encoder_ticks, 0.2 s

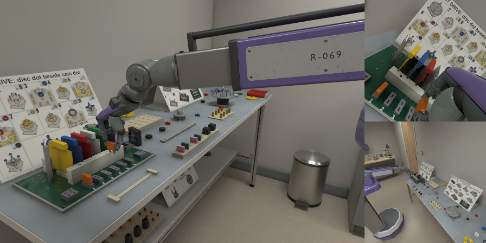R joints 3 80 96 -8 -44 13, 730 -38 105, 0 -1 -100, 98 -20 0, 7, tips 15 27 122, 15 66 123, 7 32 71, -8 28 65, -17 31 57. Torso joints 704. Base. Camera 336 520 394, 30 -90 -32, -95 -32 2
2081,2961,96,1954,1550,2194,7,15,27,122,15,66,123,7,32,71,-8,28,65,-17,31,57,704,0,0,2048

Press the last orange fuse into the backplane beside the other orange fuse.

2041,2945,114,1923,1562,2252,0,17,43,116,18,47,118,7,32,71,-8,28,64,-16,30,58,704,0,0,2048
